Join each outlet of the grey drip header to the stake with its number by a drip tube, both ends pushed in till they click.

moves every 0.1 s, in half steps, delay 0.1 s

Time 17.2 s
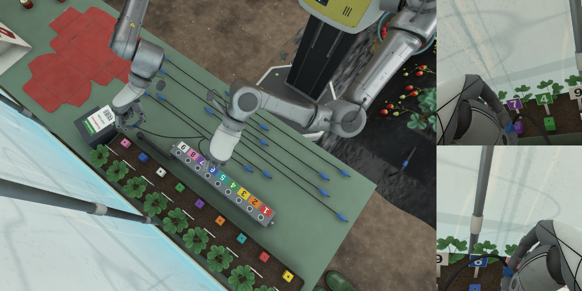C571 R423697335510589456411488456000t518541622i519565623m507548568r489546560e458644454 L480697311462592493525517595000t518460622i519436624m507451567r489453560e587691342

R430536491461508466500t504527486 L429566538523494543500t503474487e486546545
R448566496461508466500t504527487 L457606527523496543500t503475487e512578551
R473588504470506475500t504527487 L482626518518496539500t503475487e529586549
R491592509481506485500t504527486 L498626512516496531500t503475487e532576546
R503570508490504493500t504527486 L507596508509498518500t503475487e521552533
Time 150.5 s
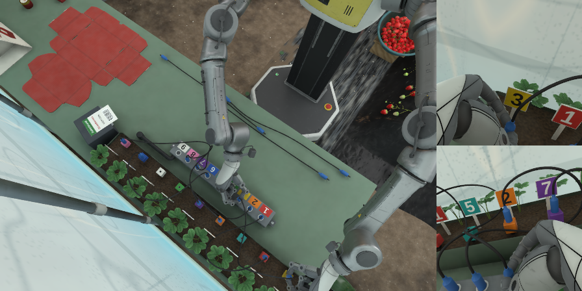C571 R511736282547566441420504440000t518540621i519564623m507549568r489547561e497667404 L545725224428569513515497599000t518460621i519436622m507451567r489453560e626657313

Rt504534481 Lt505465480
Rt504534481 Lt505465480
Rt504534481 Lt505465481
Rt504534481 Lt505465481
Rt504534481 Lt505465480
Rt503526487i505473483 L501528503t503473487i505526485
R497510505500500500500t501509497i501490496 L502514505t501490497i501510496
R498500508t500499500i500500501 L503502508500500500500t500501500i500500501
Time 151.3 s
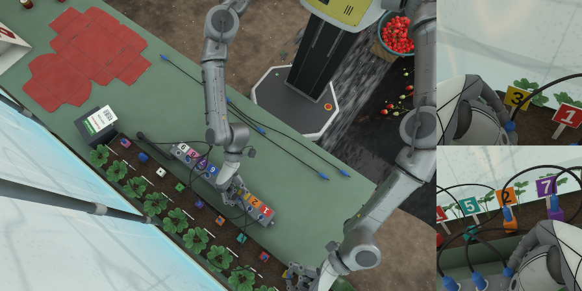C571 R511736282547566441420504440000t518540621i519564623m507549568r489547561e496667404 L545725224428569513515497599000t518460621i519436622m507451567r489453560e626657313

R500498509i500501500 L504500509i500499500
R500496513i500501500 L508498511i500499500
R494484529t500500499i500501500 L520484513t500501500i500499499
R488466550501498503500t500498500i500503500 L539472520499500497500t500503500i500498499
R488444579513496514500t499496500i499504499m500500501 L560464545494504486500i500498499
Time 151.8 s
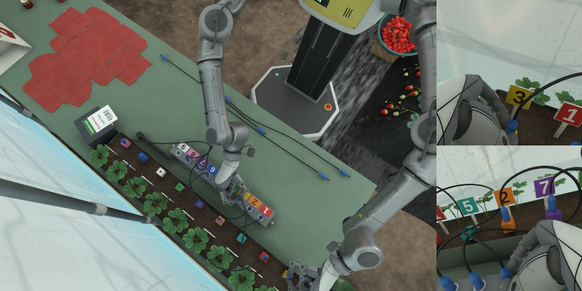C571 R510735285547566441420504440003t518539621i519566624m507549568r489547561e489664410 L548724225429569513515497599003t518462621i519433623m507451567r489453560e636652311

R495432601525494526500t499495501i499503500m500499505r500498505 L571462568488510471500t499504500i499498500m500501504r500501503
R499434612534492535500t499496501m500499506r500497507 L568470587483514460500i499499501m500502507r500503506
R499446614541492539500m499500506r500497507 L558482597480516451500t499503501m500502508r500503507
R489464618542492540500t500498500m499500506r500499505e493390514 L544494602477516448500m499500507r500502506e538430513
R481480621544492541500m500499505r500500504e500408513 L536502604478518446500m499500505r500500504
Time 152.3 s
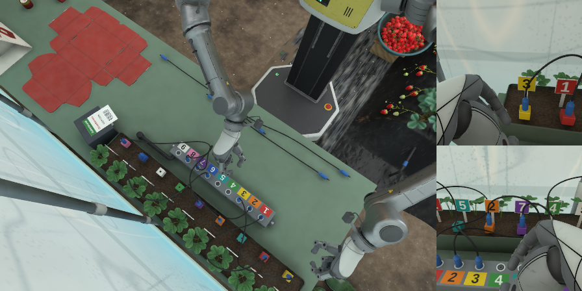C571 R508720313528589463422497437010t517533622i518570624m507548575r489543568e478636419 L566717243455589505524506597008t517467622i518431623m507453575r489456567e662637314

R474492620544492541500t500499500m500500502e505424512 L531510606478518446500t500501500i500500501r500500503
R472502620544492541500m500500502 L530514608479516444500m500500502
R468508619544492541500m500500502 L527518609481516445500
R467516616544492541500 L525520608481516445500
R465522615544492541500 L524526607478516446500
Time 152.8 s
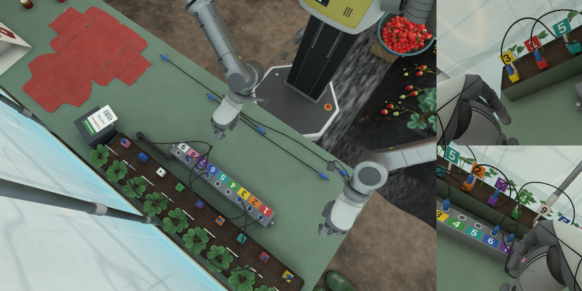C571 R499720345494600499429495430011t517532622i518570624m507547580r489544571e479620422 L576720270500599488542511590010t517468622i518430624m507453579r489457571e661626315

R465528615543492543500 L523532604478514446500e438508486
R466536613543492543500 L524540602477514443500e426526482
R470544611543494543500 L526548599477514443500e420550481
R471556609542494540500 L527558595478514446500
R474560599539494538500 L526564585480514451500
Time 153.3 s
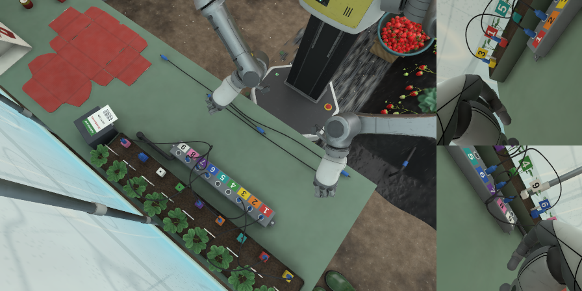C571 R489729375458585532435497424011t517532622i518570624m507547580r489544571e485621415 L585729295542584465558506582010t517468622i518430624m507453580r489457571e644635312

R479552575526496527500 L520552562488510467500
R490536546513498514500 L513536536495504484500
R497516523506500505500 L507518517
R500504509 L504506509499498497500
hold
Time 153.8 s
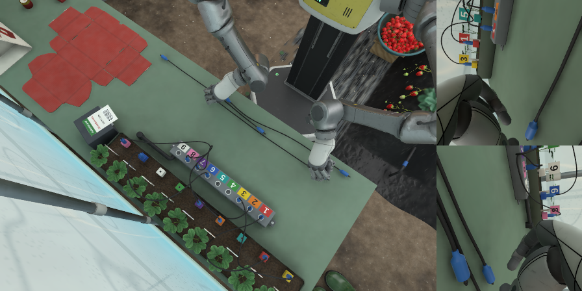C571 R485738389445571543438499422011t517532622i518570624m507547580r489544571e488629409 L589738305554571455563501578010t517468622i518430624m507453580r489457571e634643312

hold
hold
hold
L498498504
R500498500
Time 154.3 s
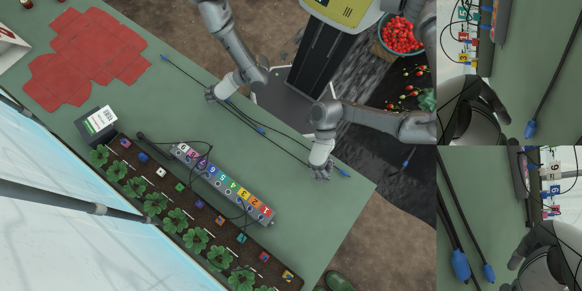C571 R485739389445571544437500422011t517532622i518570624m507547580r489544571e489629409 L589738306555571456562500578010t517468622i518430624m507453580r489457571e634643312

hold
L499498502
R499500502
hold
R501506503 L499504502500502500500
R501518503 L500518500
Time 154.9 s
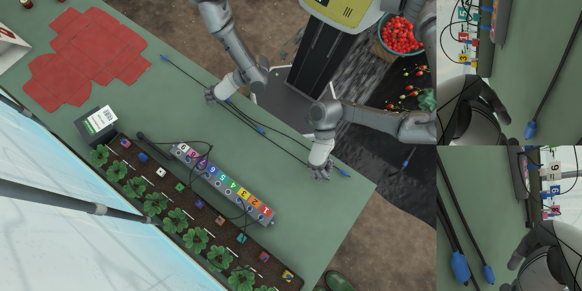C571 R485739389445571544438500422011t517532622i518570624m507547580r489544571e489629409 L589739305555571456563500578010t517468622i518430624m507453580r489457571e634644312

R501526503501500498500 L500526500500502500500
R501526503 L499528502e487520500
R501522503500500500500 L499522502e484514501
R499518502 L501518503
R499514502 L501514503
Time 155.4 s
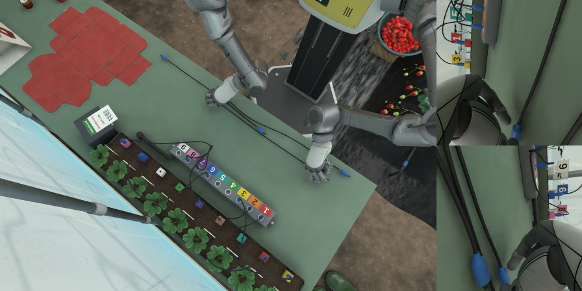C571 R485746389445571545437500422011t517532622i518570624m507547580r489544571e489635408 L589746305555571455563500577010t517468622i518430624m507453580r489457571e631648312

R501510503 L501510503
R501506503 L501504503
hold
hold
Rt500501500i500498500 Lt500499500i500502500
R501502503t501504500i501495500 L499500502t501495500i501505500
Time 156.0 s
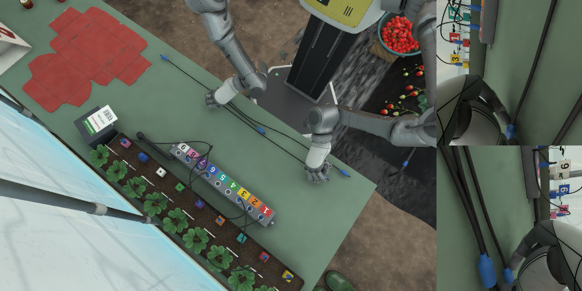C571 R485747389445571544437500422011t517532622i518570624m507547580r489544571e489636408 L589747305554571455563501577010t517468622i518430624m507453580r489457571e631649312

hold
Rt501504500i501495500 L501500503t501495500i501506500
Rt501505500i501495500 Lt501495500i501506499
Rt501505500i500494500 Lt501495500i501506499
Rt501505500i500494500 Lt500499500i501506499
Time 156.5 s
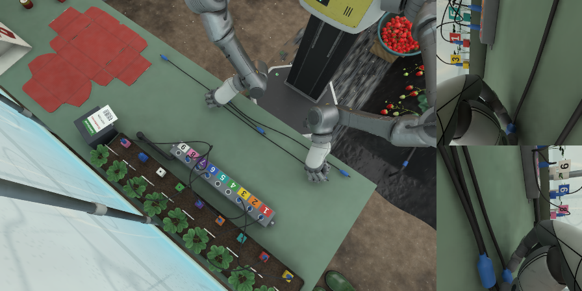C571 R485746389445571544437500422006t517534623i519565624m507547580r489544571e489636408 L588746305554571455563501577001t518461622i518434624m507453580r489457571e631649312

Rt501506500i501494500 Lt500498499i501504498
R498506504t500501499i501494499 Lt500495498i501507497m500500498r500500498
R498504504t501504498i501496498 Lt501492497i502509496m500500496r500500497
R500496504t501508498i501493497m500500498r500500498 L500492504t500493497r500500497
R503484504t501511497i502491495m500500496r500500497 L499480506t500493498m500500497r500500497
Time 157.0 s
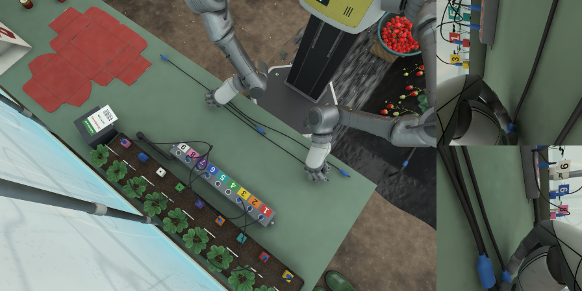C571 R485746389445571544437500422002t517536622i519561624m507547579r489544571e489635408 L589746305554571455563500577000t518460622i519436624m507453576r489456568e631649312

R503466499t501510497i502491496r500500497 L497464505t500494498i500507497m500500497r500500497
R505458498t501507498i501493497m500500497r500500497 L496458507t500496499i500504498m500500497r500500497
R504472502t500505499i500495498m500500497r500500497 L497470505t500497499i500503499m500500497r500499497
R501490503m500500497r500500497 Lm500499498
Rm500500497r500501498 Lr500499499
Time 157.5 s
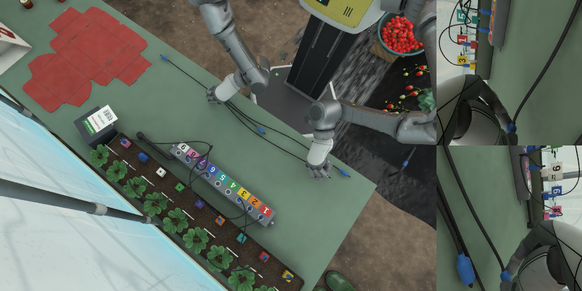C571 R486740389445571544437500422002t517536623i519561624m507548574r489544566e489630409 L588739306554571455563500577001t518461622i518435624m507453572r489456564e633644312

Rr500501498
hold
R502496505 L502496505
R503484511497500501500 L503482513497498501500e493490501
R506470519494502503500 L506468523495496502500e493488501
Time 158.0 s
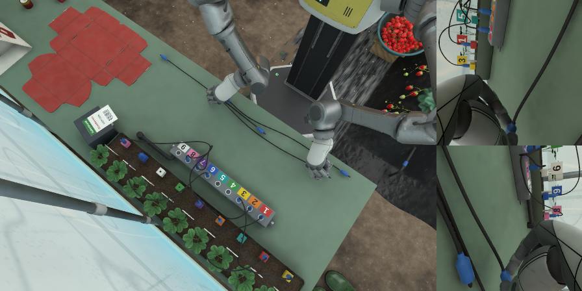C571 R486739389445571544437500422002t517536623i519561624m507548572r489545564e489629409 L588738306555571455563501578001t518461622i518435624m507452571r489455563e633644312

R511460540489506508500 L513460545490494506500e490496502
R518460561485508512500 L520460566486490511500
R522482575484508514500t500506498 L523480582482488513500t500496499i501505498e460536504
R523506577484508514500i501494497 L523508586482488513500t500495499
R521538567486508513500t500507497i501493497m500500499r500501499 L520540574484490510500t500494498i501506497m500500499r500499499e346502533
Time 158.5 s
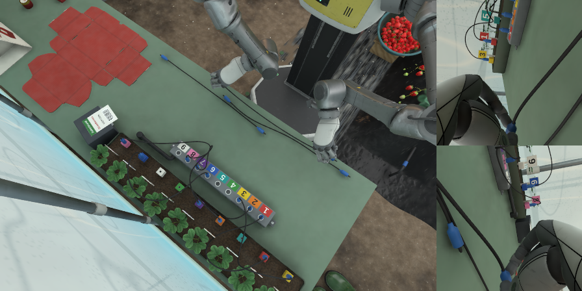C571 R491732404440571538434483427002t517536623i519561624m507548572r489545564e490630408 L593733323551571451556517581001t518461622i519435624m507452571r489455563e624647313

R515558553488506510500t500508497m500501497r500501498 L514556557487490507500i501507497m500499498r500499498e336504548
R508552536493504505500t500507498r500501498 L509550534491492504500t500493497i501508497m500499497r500499498e395520538
R506534519t500506498i501494497 L506534519r500499498e456528520
R503520506t500505499i501495498m500500501 L503524506e485518508
R503518499t500505498m500499502r500499501 L502520501t500495498i501505498
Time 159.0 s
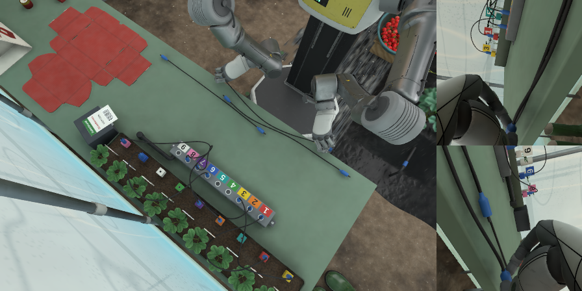C571 R493743411438570535433476430002t517536623i519561624m507548569r489546561e492645404 L596744331550569448551525583001t518460622i519436624m507451568r489453560e600651320

R499518497t500505498r500499502 L498518499t500497499i500503499m500500501r500500501
R496516498t500505498m500500502 L496516498m500501502r500501502
R496514498 L498512499m500501503r500501503
R500510500t500506499m500500501r500500501 L500510500r500501502
R499508502t500506498i501494497 L500508500t500496499i501505498
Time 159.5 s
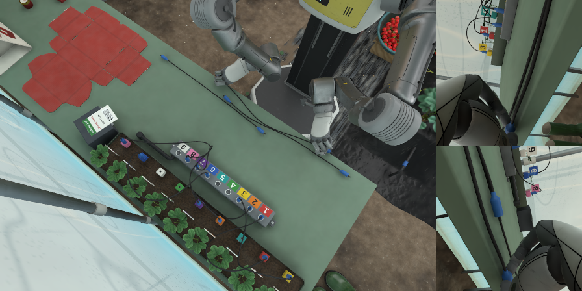C571 R493747410438570535433476430002t517536622i519562624m507548572r489545564e493648404 L595747330550569448551524583001t518461622i518435624m507452571r489454563e600654321

Rt500507499i501492497m500500498r500501499 Lt500495499i501506498
Rt500507498i502491496r500501498 Lt500495498m500500499r500499499
Rt500508498m500501497r500501497 Lt500494498i501507497m500499498r500499498
Rt500509498i502490496 Lt500493498i501509497m500499497r500499498
R500500500t500509498 L499498502t500493498r500500498
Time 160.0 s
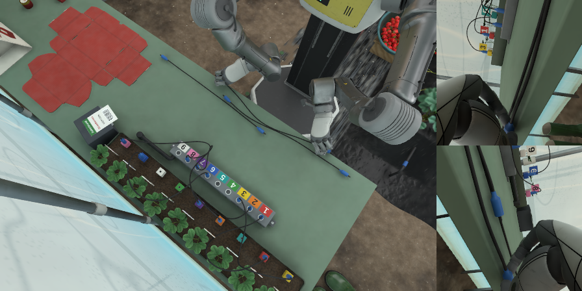C571 R493747411438570535433476430002t517537622i519562624m507549569r489546561e493648404 L595747330550569448551525583001t518460622i518435624m507451569r489454562e600654321

R502492501t500509498m500500499 L500492504t500493498
R502492505500498500500t500509497 L502492505500504500500t500493498r500500499
R504496509498496499500t500509497 L504494509500510500500t500495498i501506497
R503504506t500507498i501493497 L503502508t500497499i501503498m500500501r500500501
R501510503t500505499i501495498m500500501r500500501 L501510503t500497499m500501502r500501502
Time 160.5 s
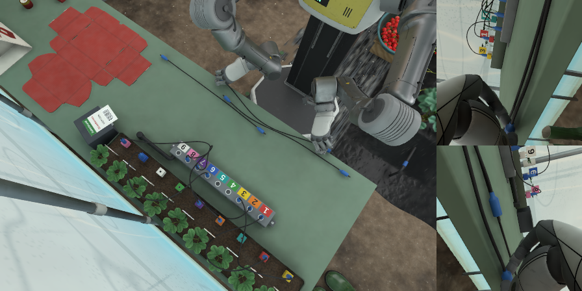C571 R493747411438571534434476429002t517537623i519561624m507549568r489546561e493648404 L595747331548570447555524580001t518461622i518435624m507451568r489454560e600654321

R498514499t500505499m500499502r500499502 L499514497m500501503r500501503
R496518498t500505498i501494497m500499503 L496516498t500496499
R496518498t501506498i501493497m500500501 L496516498i501505499
Rt501507498i502492498r500500499 Lt500495499i501507499m500500499r500500499
Rt501508498i502491497m500501498r500501498 Lt500494498i501508498m500499498r500499498
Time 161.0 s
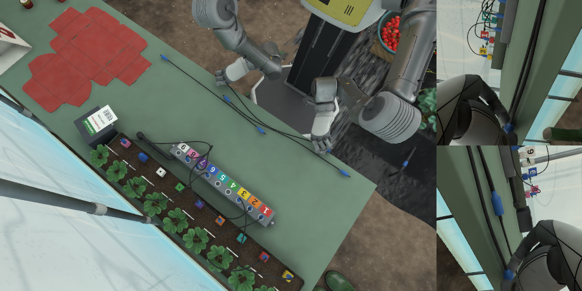C571 R493747411437570534434475429002t517537622i519562623m507548570r489545562e493649404 L595748331548569446554525580001t518460622i518434623m507452571r489455563e600655321

Rt501508498i502490497 Lt500494498m500499498
R497514496t501511496i502487495 L496512498t501491497i502511497
R497498496499500497500t502519493i504480491m500499501r500500501 L494496499503500499500t502483493i504519492m500500501e496486500
R497476494497500496500t503527488i506474485 L487472495503500504500t503475488i505525486m500501500e498466499
R489442486490502493500t503527488i506474484m500500499r499500500e493476505 L471436487505498512500t503476488i502525485m500500499e516424490
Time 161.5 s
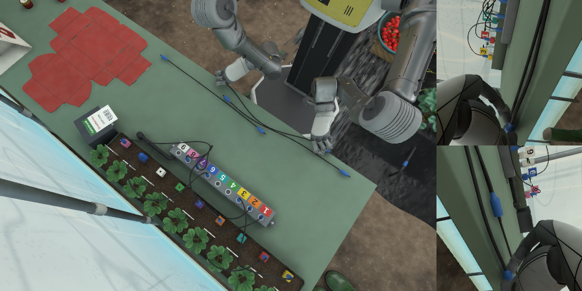C571 R492746410438572533434475430001t517537622i519561624m507548569r489546562e492646405 L594746330547570447554525580000t518459621i525437623m507452570r489454561e600652321

R484412478482502486500t503523490i505479487r500500499e463396537 L456400480509496518500t503478490i498521488r500500499e539388486
R479400471479504480500t502517493i503484491m500501498r500501498 L443386475513496523500t502483493i501517491m500499498r500499498e553368489
R478402468479504480500t502516494i503485492 L438390472512498524500t501488496i502512495m500499498e562378494
R475408465479502480500t502515494 L432398470513498527500t500488496m500500499e562390503
R472412458479502480500t501513495i499487493 L428404465513498527500t500488496i501512495
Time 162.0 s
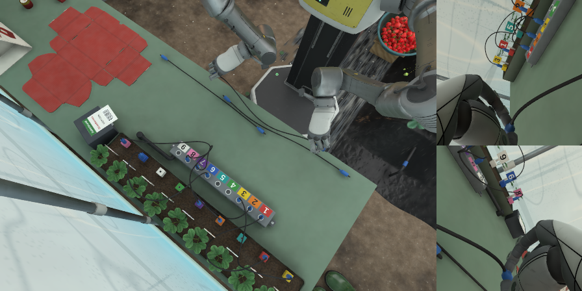C571 R488722401451585520428473436001t518537622i522561624m507549567r489547560e482617420 L578719323533584456546526585001t518460622i520436623m507451567r489453559e613621319

R471414456477502479500t502513495 L420410463513498527500t500488495
R469416455476504481500t502514495 L416414463513498527500t500485494i502515493r500501501
R468420449476504481500 L411422463513498527500t500483493i503517491m500500501e529454513
R466424444479502480500 L407430461511498526500t500480491i504520489e514466512
R461432440479502480500t502515495i503486493 L401440460511498526500t501478490i505522487e501484507
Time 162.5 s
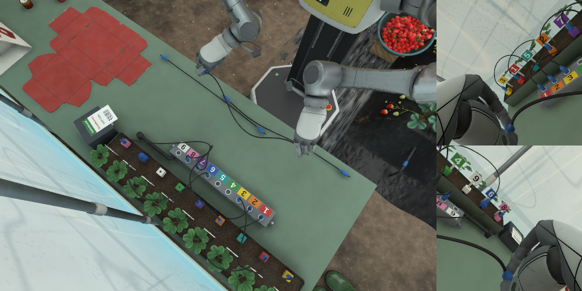C571 R480701387468595503421475444002t517537622i519561624m507549567r489547560e475597445 L554698314513594468538525589000t518460622i519436623m507451568r489454560e624606322

R459438436476502481500t502518493i503484491 L398448458513498527500t501475488i505524485e492496503
R457446431476502481500t503521492i504481489 L394458457513498527500t501474487i505525484e479506501
R457456426476502481500t503523490i502478486 L393466458513498527500t500474487e467518499
R456464423476502481500t504524489i502476484 L392474460513496527500t500474487e458526499
R455470421476502481500t504527487i505474483 L390478461512496529500t500474487i504524484e451532499
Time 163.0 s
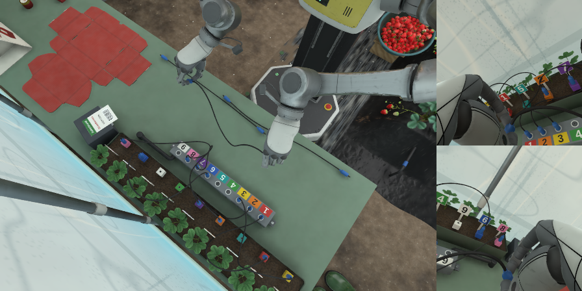C571 R469688367485597483416479450001t517537622i519561624m507549567r489547560e471596457 L524687303491598481530521593000t518460622i520437623m507451568r489454560e618606322

R456474419477502479500t504527487 L387482466512498529500t500474487e443538502
R457478417477502479500t504527487 L385486470513498527500t500474488e436540505
R460484416476504481500t504527487 L385490474511498526500t499474488e428548508
R463494415476504481500t504528487 L383492482510496528500t499474488e424554512
R471508413476502481500t504528487 L382500489512496529500t499474487e418560519
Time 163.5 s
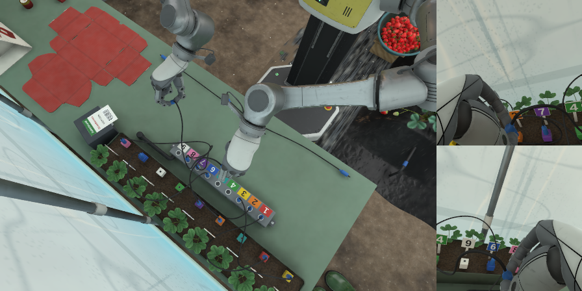C571 R457682344502593464411485456001t517537622i519561624m507549567r489547560e469604453 L492682296469595493523515596000t518460622i520437623m507451568r489454560e602615325

R478528417476502481500t504528487 L380506497513496527500t499474487e416566527
R487558433476504481500t504528487 L381514508513496527500t499474487e412570536
R496584455476504481500t504527487 L384522519510496528500t498474488e410574544
R503598477476502481500t504527487 L390538529510496528500t498474488e412588549
R506604489476502481500t504527487 L398556533512496529500t498474487e417600556
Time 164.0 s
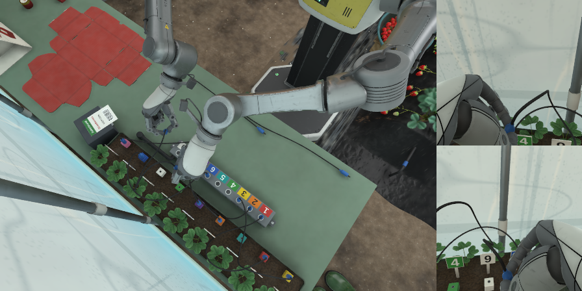C571 R453697327516582445408492461001t517537622i519561624m507549567r489547560e465621444 L459685299447585503518508598000t518460622i520437623m507451568r489454560e580631335

R507608495478504482500t504528487 L414580532513496527500t498474487
R508610497480504483500t504528487 L433600529511496526500t498474487
R511610501483502485500t504527487 L459618524509496522500t497474487
R512604504488502489500t504527487 L479622519507498517500t497474487
R512578504494502495500t504528487 L494596515503498511500t503474488i504524485e478590552
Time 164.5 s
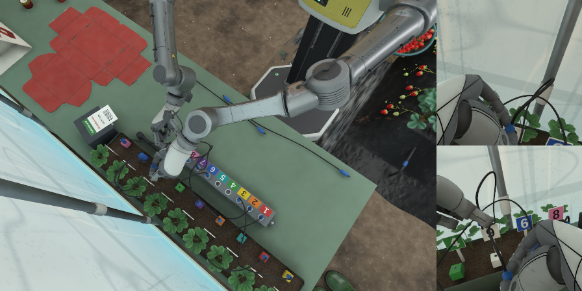C571 R454724326526569433407499463001t517537622i519561624m507549567r489547560e461647445 L442710305432572510515500599000t518460622i520437623m507451568r489454560e567659348

R510546503t504528487 L505562512t503474488e483556536
R508518502t504528487 L510528507t503476489i504522487e492530525
Rt504523490i505479487 Lt502481492i503517491m500500499r500499499
R504500502t503517494i503484491m500500499r500500499 Lt501487495i502512494m500500498
Rt503513495i503487493 Lt501488496i502511495m500500499
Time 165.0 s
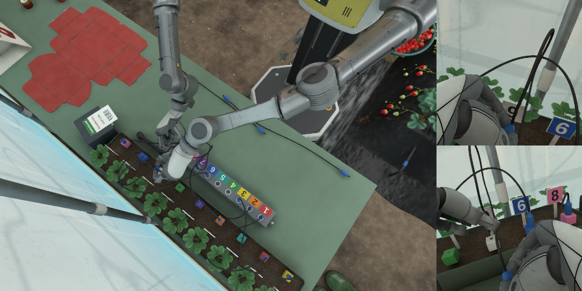C571 R455730326526568432407500464001t517537622i519561624m507549567r489547559e462653445 L441718306430571510514501599000t518461622i519437623m507451567r489453560e565666352

Rr500499500 Lt501488496
Rm500500501r500500501 Lt501487495m500500501
Lt501487495i502512494
R507496499 Lt501487495
Lt501487495r500501501
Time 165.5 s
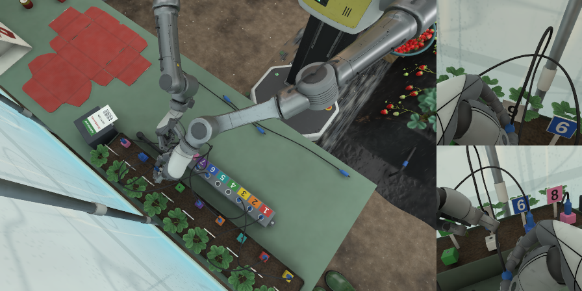C571 R455730326526568432407500464001t517537622i521561624m507549567r489547560e462653445 L441718306430571510514501599001t518460622i519436624m507451567r489453559e565666352

Lt501487495
Lt501487495
Lt501487495
Lt501487495
R504502502501500498500t504513496 L510498503503500499500t501487495
R504510502506498492500t504513496 L511504501506502497500t501487495
R500512500509498491500t504513495 L512508502510502494500t501487495
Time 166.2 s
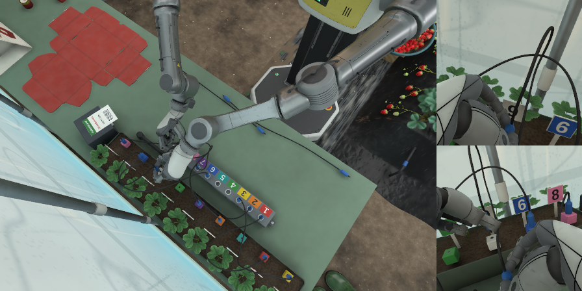C571 R455731326527569433407501464001t517537622i521561624m507549567r489547560e462652443 L442719306431571511514499599001t518460622i519436624m507451567r489454560e565666352

R500508500t505516494i501484491 L512508504t501487495
R504508502501500498500t504514495i500486492 L509506505t501487495
R504508502t505514496i502487493 L509508505t501487495
R504510502t505514495 L509508505t501487495
R504512502t505514495 L510510503t501487495
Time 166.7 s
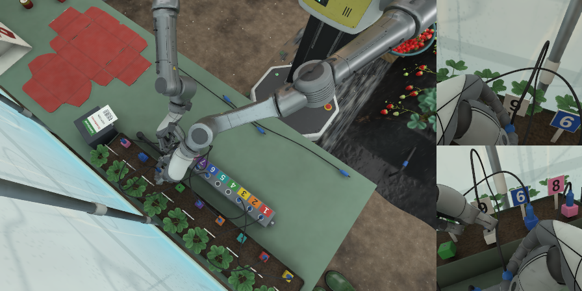C571 R455733326530569435407506463002t517537623i520561624m507549567r489547560e463652442 L442721306432572514515495599001t518460622i519436623m507451567r489454560e563667355

R502514501t501516494i501485492 L509512505t502485494i503515493
Rt502519493i501482490 Lt502482492i504517491
Rt502521492i502480488 Lt502480491i504520489
Rt503524490i505478486 Lt503477490i500522487
Rt503526488i505476484 Lt503475489i497522486
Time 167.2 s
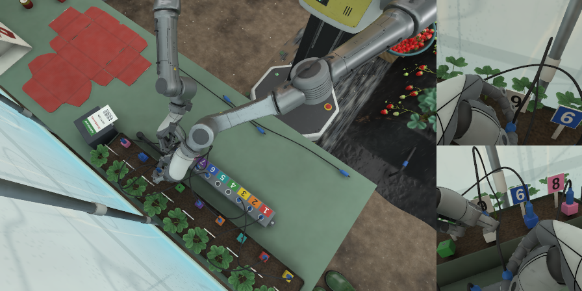C571 R455735326530569435407506463001t517537622i520561624m507549567r489547560e463653441 L442723307432572514515495599000t518460621i524437623m507451567r489454560e562669357

Rt503527487i505475483 Lt503474488i503524485
Rt503528487 Lt503474487
R504506502501500503500t504535482i507469477 L507504504498500499500t504467482i506530479
R504506502500500504500t505536480i508468474 L509504505496500495500t505465480i508531477
R504508502499500506500t505537480i508467474 L509508505497500494500t505464480
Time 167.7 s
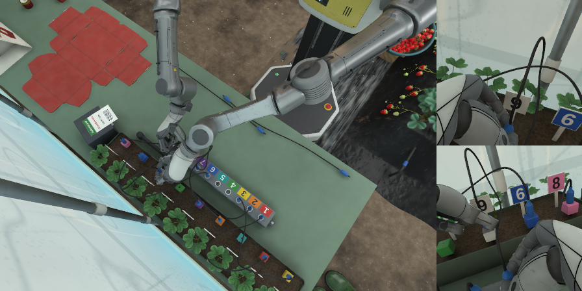C571 R455735326530570435407505463001t517537622i519561624m507549567r489547560e463653442 L442723306433573513515496599000t518460622i519437623m507451567r489454560e562669359

R502512501t505537480 L510512503t505465480i507532477e483510534
R502516501499500502500t505537480 L509516505t505465480e486506527
R502522501t505537480 L509516505t505465480e492502516
R500526500t505536480 L510516503t505465480e495502509
Rt505536480 Lt505465480e498502504
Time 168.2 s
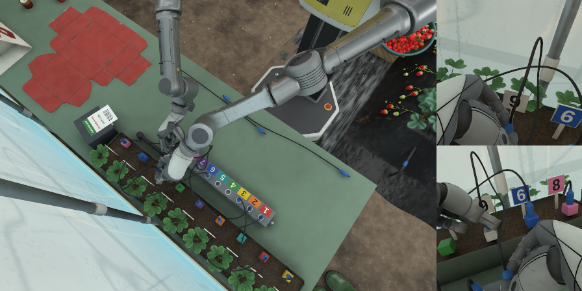C571 R456735326528569434407502463001t518538622i519561623m507549567r489547560e463655442 L442723307434574512516498599000t518459622i519437623m507451567r489454560e558669365

Rt505536480 L509516500t505465480
R499522502t505536480 Lt505465480
Rt505536480 Lt505465480
Rt505536480 L506514501t505465480e501512507
Rt505536480 Lt505465480e497526523
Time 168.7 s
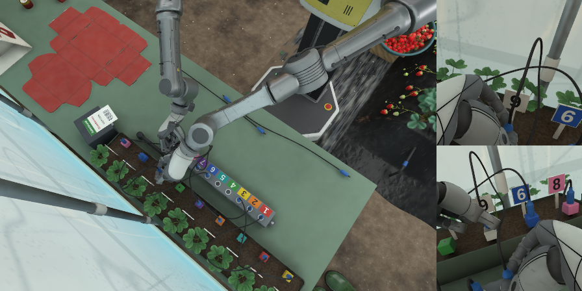C571 R456735326528569434407502463001t518538622i519561623m507549567r489547560e463656442 L442723307434574512516498599000t518459622i520437623m507451567r489454560e558669365

R499520502t505536480 Lt505465480e493534530
Rt505536480e503512495 L509514500t505465480e491536531
Rt505536480e502514496 Lt505465480e491534527
Rt505536480e501516498 Lt505465480e493530523
Rt505536480e501518498 Lt505466480e494526517
